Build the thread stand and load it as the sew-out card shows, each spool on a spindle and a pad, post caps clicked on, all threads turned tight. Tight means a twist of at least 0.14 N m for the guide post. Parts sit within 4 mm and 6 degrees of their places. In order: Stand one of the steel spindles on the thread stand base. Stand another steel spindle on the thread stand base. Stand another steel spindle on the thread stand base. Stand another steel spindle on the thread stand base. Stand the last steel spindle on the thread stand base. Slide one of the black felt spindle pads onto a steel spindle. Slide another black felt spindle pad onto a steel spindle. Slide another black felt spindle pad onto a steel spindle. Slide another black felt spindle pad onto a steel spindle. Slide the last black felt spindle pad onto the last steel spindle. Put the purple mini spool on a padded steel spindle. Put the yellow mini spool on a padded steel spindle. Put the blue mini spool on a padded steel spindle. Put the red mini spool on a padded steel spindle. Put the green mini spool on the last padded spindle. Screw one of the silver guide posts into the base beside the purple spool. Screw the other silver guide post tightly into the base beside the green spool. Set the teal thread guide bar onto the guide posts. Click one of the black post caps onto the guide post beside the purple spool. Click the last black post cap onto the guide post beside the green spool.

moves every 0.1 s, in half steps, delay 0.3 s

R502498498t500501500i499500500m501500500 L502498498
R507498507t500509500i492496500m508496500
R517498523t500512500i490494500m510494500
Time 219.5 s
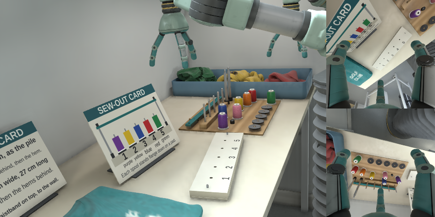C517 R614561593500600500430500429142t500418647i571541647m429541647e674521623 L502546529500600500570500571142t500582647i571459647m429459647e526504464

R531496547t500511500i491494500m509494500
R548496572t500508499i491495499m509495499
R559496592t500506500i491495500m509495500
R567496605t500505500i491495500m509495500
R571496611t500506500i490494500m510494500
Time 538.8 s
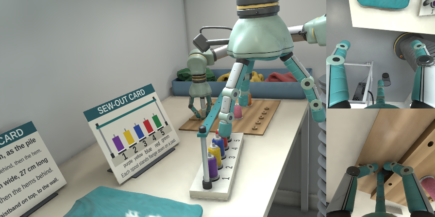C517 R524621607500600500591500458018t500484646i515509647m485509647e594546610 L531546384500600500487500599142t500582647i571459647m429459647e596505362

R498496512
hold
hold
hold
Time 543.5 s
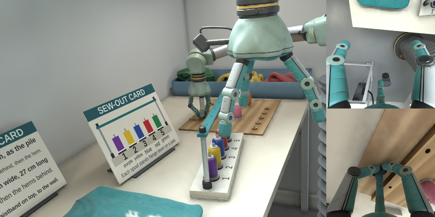C517 R523620610500600500591500458012t500489644i514505646m485506645e593546610 L531546384500600500487500599142t500582647i571459647m429459647e596505362

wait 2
Rt500497501i496501498m505501498
Rt500493502i501504500m500503500
Rt500490503i505506501m497505501
Rt500492502i505505501m496505501
hold
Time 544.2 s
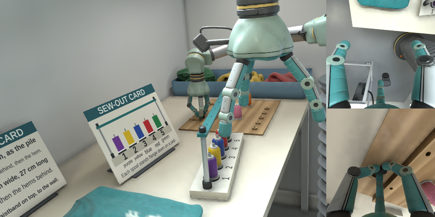C517 R523620611500600500591500458012t500489644i514505646m485506645e592547610 L531546384500600500487500599142t500582647i571459647m429459647e596505362

hold
R507496497
R511496494
R515496492i499500500
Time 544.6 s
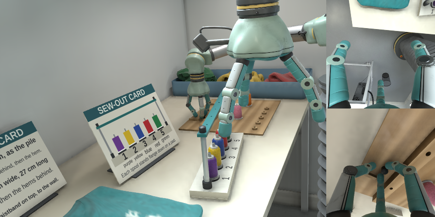C517 R523620611500600500591500458026t500479646i518511646m482511646e592547610 L531546384500600500487500599142t500582647i571459647m429459647e596505362

R515496492m500499500
hold
hold
hold
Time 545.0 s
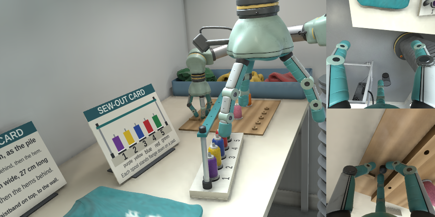C517 R524620610500600500591500458028t500478647i519511647m480511646e593546610 L531546384500600500487500599142t500582647i571459647m429459647e596505362

hold
Rt500505500i496497500m504498500
R502498498
Rt500505500i496497500m504498500
Rt500505500i495497500m504498500
Rt500505500i495497500m504498500
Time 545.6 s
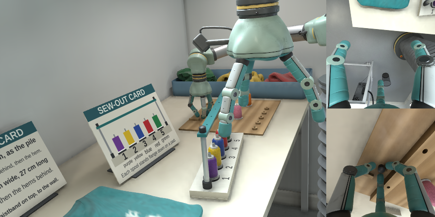C517 R525620610500600500591500458026t500479647i518511647m481510646e594546611 L531546384500600500487500599142t500582647i571459647m429459647e596505362

Rt500505500i495497500m504498500
Rt500503498i495497497m505498498
Rt500508495i488493492m512494493
Rt500513492i482490487m518490488
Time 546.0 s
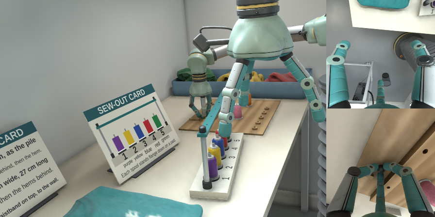C517 R525621610500600500591500458015t500486647i514508647m485508647e594546611 L531546384500600500487500599142t500582647i571459647m429459647e596505362

Rt500514492i481490488m519489488
Rm518490489
hold
hold
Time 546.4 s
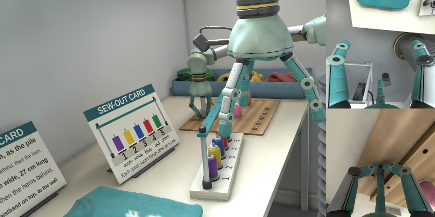C517 R525621610500600500591500458012t500487646i512506646m487508646e594546611 L531546384500600500487500599142t500582647i571459647m429459647e596505362

hold
R503488494
R503472490
R508452473500494502500
R515434450500488502500
R521422424500480500500
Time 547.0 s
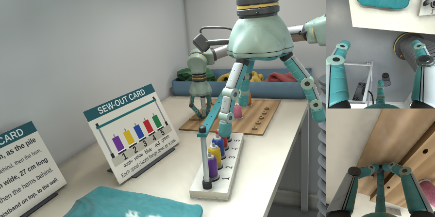C517 R525621610500600500591500458012t500487646i512506646m487507646e594546611 L531546384500600500487500599142t500582647i571459647m429459647e596505362

R526416407500476500500
R527414397500472498500
R530414395498470500500
R528414393498468498500
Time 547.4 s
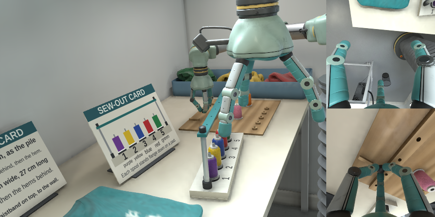C517 R527611603499600500593501463012t500487646i512506646m487507646e597543613 L531546384500600500487500599142t500582647i571459647m429459647e596505362

R528414395498468500500
R528414395500466498500
R530414395500468500500
R530414395500468498500
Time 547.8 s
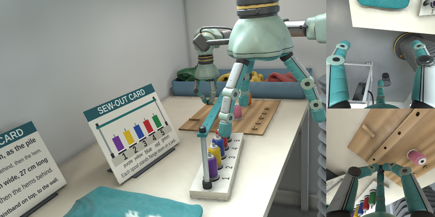C517 R531597585499600500598501480012t500487646i512506646m487507646e597538613 L531546384500600500487500599142t500582647i571459647m429459647e596505362

R530414395500470500500
R527416397498472498500t500513493i482492489m518489488
R526422403498474500500
R522438418498480500500
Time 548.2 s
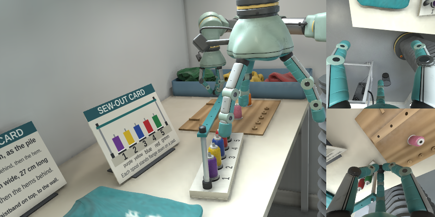C517 R536583567499600500600501499012t500487646i512506646m487507646e592533610 L531546384500600500487500599142t500582647i571459647m429459647e596505362

R517464440500486500500t500511495i485493492m515491491
R511484463t500509496i487494493m513492493
hold
hold
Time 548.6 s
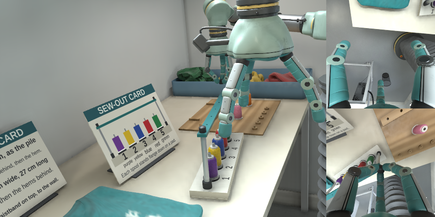C517 R540570551500600499599501515012t500487646i512507646m486507646e584527604 L531546383500600500487500599142t500582647i571459647m429459647e596505362

hold
hold
hold
hold
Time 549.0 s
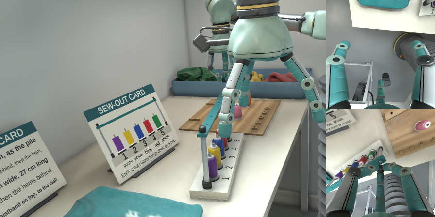C517 R541568546500600500598500518012t500487646i512507646m486507646e581526602 L531546384500600500487500599142t500582647i571459647m429459647e596505362

R502500500
hold
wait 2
R502510500
R502522500
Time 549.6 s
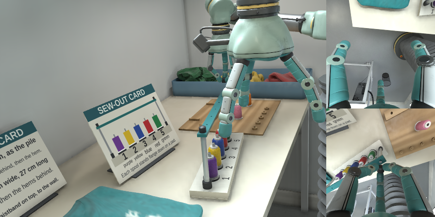C517 R541568546500600500598500518012t500487646i512507646m486507646e581526602 L531546383500600500487500599142t500582647i571459647m429459647e596505362

R500528502
R500526502i488494493m514493492
R500520502
R502512500
R502508498
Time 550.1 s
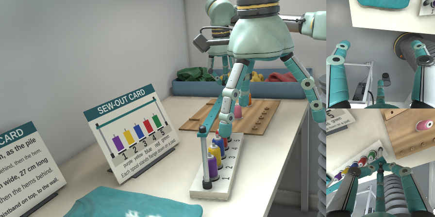C517 R541571546500600500598500518012t500487646i512507646m486507646e581528602 L531546383500600500487500599142t500582647i571459647m429459647e596505362

R502506498
R502508498
R502508500
hold
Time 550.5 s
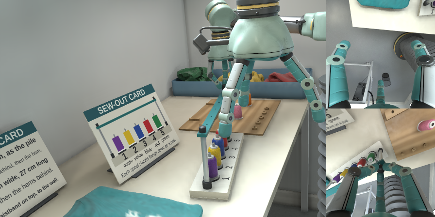C517 R540575547500600500598500518012t500487646i512507646m486507646e582530602 L531546384500600500487500599142t500582647i571459647m429459647e596505362

hold
hold
R504502501t500511494i486493492m516491490
R502506500t500514493i482491490m519490488
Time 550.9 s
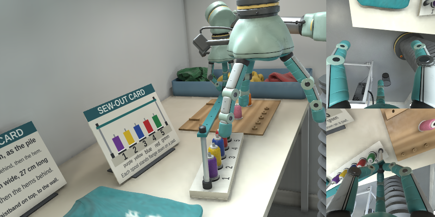C517 R540576546500600500598500518012t500487646i512507646m486507646e582531602 L531546384500600500487500599142t500582647i571459647m429459647e596505362

R502512500t500514492i482490489m519489488
R502516500
R502518500t500515492i480490488m521488487
R502520500t500517491i478488486m523487485
R502520500t500519489i476487483m525486482
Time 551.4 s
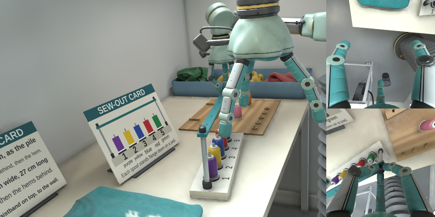C517 R540577546500600500598500518012t500487646i512507646m487507646e582531603 L531546383500600500487500599142t500582647i571459647m429459647e596505362

Rt500520488i474485481m526486482
R502510500
R504502501
R504494501
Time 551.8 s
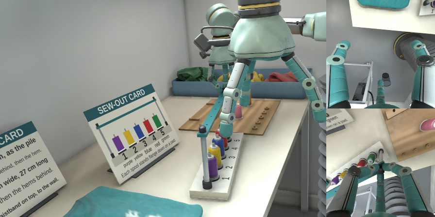C517 R540578546499600499598501517011t500488645i512506645m487507645e582532603 L531546383500600500487500599142t500582647i571459647m429459647e596505362

R504490501
R504490501
hold
hold
hold
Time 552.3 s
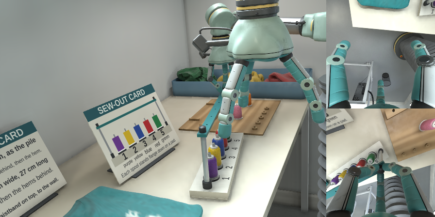C517 R540578546500600500598500517011t500488645i512506645m487507645e582531602 L531547383500600500487500599142t500582647i571459647m429459647e596505362

R502492500
hold
Rt500510495i486492492m514492492
R502490500t500499500i500499500m501500500
R502480500t500499500i501501500m499501500
R502468500t500498500i502501500m498501500
R506450499t500497499i503502499m498501499
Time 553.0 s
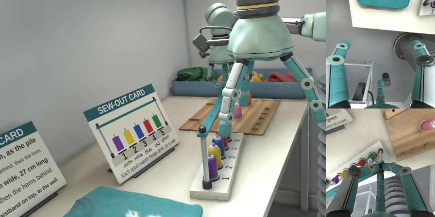C517 R540577546500600500598500518012t500487646i512506646m486507646e582531603 L531546384500600500487500599142t500582647i571459647m429459647e596505362

R512434498t500492500i507505500m494504500
R527424496t500489500i510506500m492505500
R546422493t500491501i508505501
R564432491t500494501
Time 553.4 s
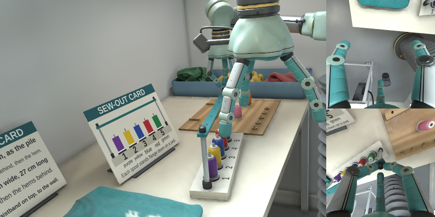C517 R541572547500600499598500518018t500483645i515508646m484509646e582529602 L531546384500600500487500599142t500582647i571459647m429459647e596505362

R576446489
R572462490i501501500
R560474493m499501500
R539484496
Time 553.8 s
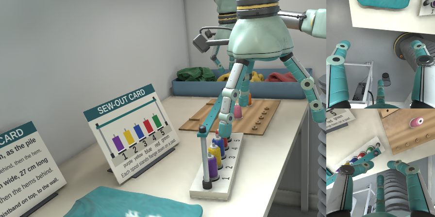C517 R548559545499600500598501518037t500473646i523513647m477513646e583523603 L531546383500600500487500599142t500582647i571459647m429459647e596505362

hold
hold
hold
hold
